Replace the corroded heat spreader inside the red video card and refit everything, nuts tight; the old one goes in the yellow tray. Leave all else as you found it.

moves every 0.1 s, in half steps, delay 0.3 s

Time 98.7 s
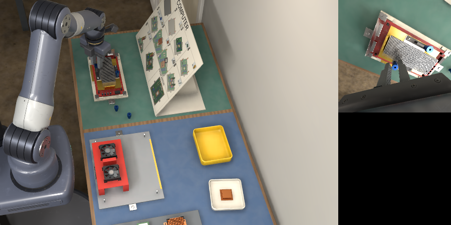C553 R452848567500600500577500436020e432735506

R494500498501382498500
R494500498501382498496
R495500496500382500505
R495500496500382500500
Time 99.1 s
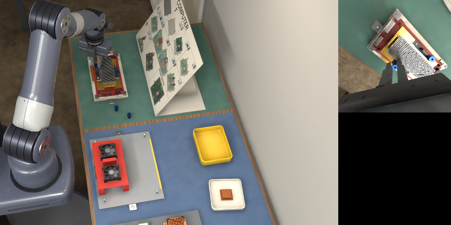C553 R452848567500600500598500479014e432735505

R495500495500382500500
R495500495500382500500
R498500493500398500510
R499500498500482500506
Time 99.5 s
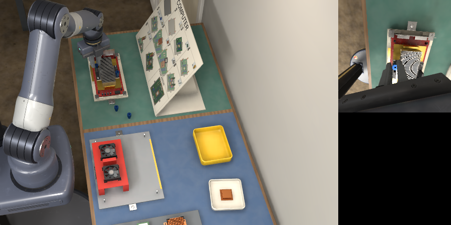C553 R451848567500600500577500563014e431735505

R502498501500570500500
R503498503500610500500
R504498501500616500500
R504498501500618500500
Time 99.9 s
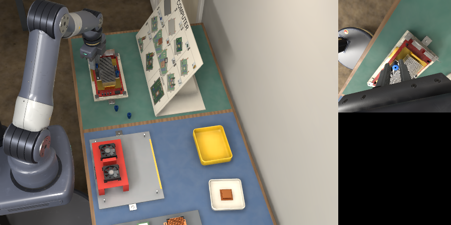C553 R450849566500600500541500591023e431735505

R504498499500618500500
R504500499500618500500
R505500497500618500500
R505498495500618500500
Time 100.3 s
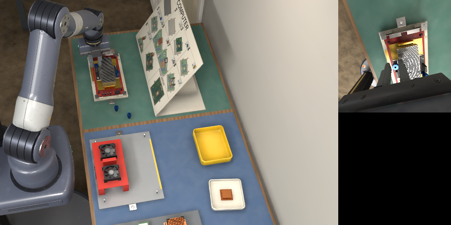C553 R451848567500600500598500518020e431735505

R504498495500602500491
R501498498502520501500
R498498501502430501500
R496498501500390500500
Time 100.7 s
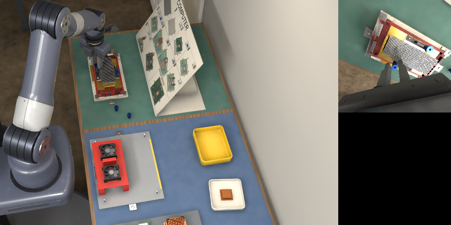C553 R452848567500600500577500436020e432735505

R494500500500382500500
R494500498500382500500
R494498498500382500500
R495498496500382500500
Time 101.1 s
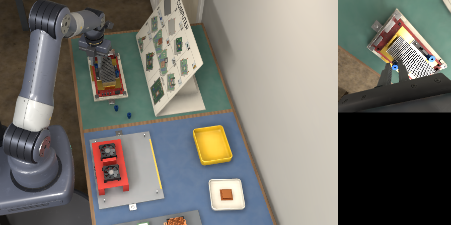C553 R452848567500600500598500479014e431735505

R495498495502380501496
R495498495502382501500
R498498493500398500510
R499500498500478500506
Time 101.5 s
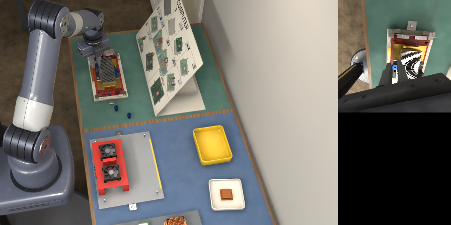C553 R451848567500600500577500563014e431735505

R500500500500564500500
R503498503500604500500
R504498501500612500500
R504498499500612500500
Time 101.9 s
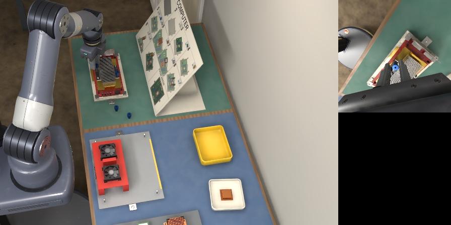C553 R450849566500600500547500588020e431735505

R504498499500612500500
R504500499500612500500
R505500497500612500500
R505498497500612500500
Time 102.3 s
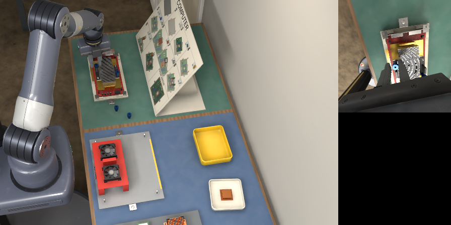C553 R451848567500600500597500524020e431735505

R503498497500604500500
R501498496500564500500
R501498498500524500500
hold
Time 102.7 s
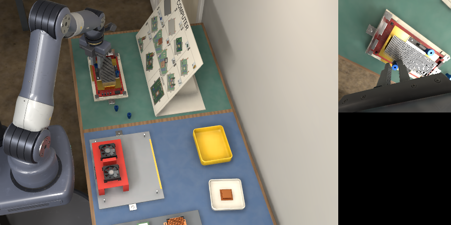C553 R452848567500600500583500444020e431735505

hold
R498500499500452500491
R496500499500404500500
R496498499502390501500
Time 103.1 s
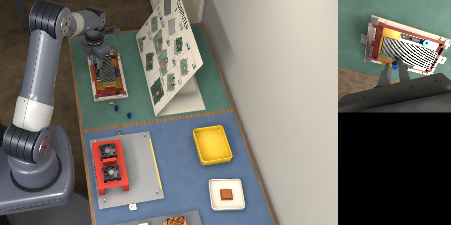C553 R452848567500600500570500429020e432735505

R494498498502388501500
R494498498500388500500
R495498496500388500496
R495498496500388500505
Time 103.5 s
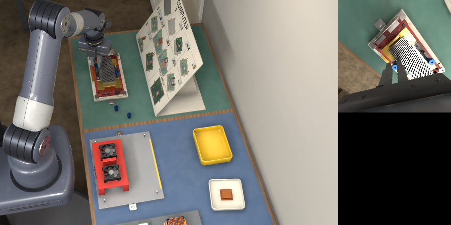C553 R452848567500600501599500487014e431735505

R495498495500388500500
R497498495500388500500
R497498495500406500510
R499498498500486500506
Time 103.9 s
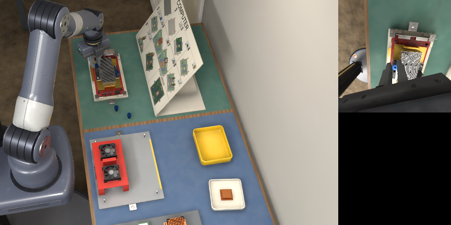C553 R451848567500600500575500566014e431735505

R502500501500570500500
R504500501500610500500
R504498501500618500500
R504498501500618500500
